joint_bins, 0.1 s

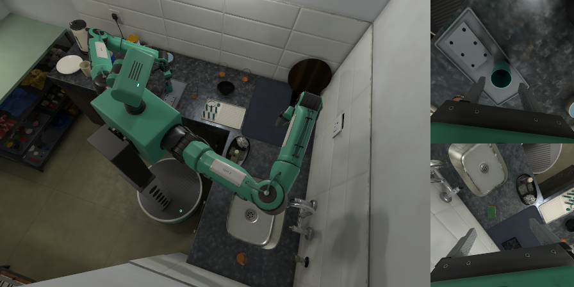R joints 9 111 5 104 114 -98 15, 428 -546 1363, 0 0 -100, 0 100 0, 110. L joints 79 62 -108 106 -103 64 -160, 509 360 949, 0 -1 -100, 47 88 -1, 68. Torso joints 803. Base. Camera -169 -551 2223, 35 23 -91, 62 -79 4

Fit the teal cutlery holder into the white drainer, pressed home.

128 128 128 128 128 128 128 255 126 127 128 126 126 126 129 159 128 128 128 128
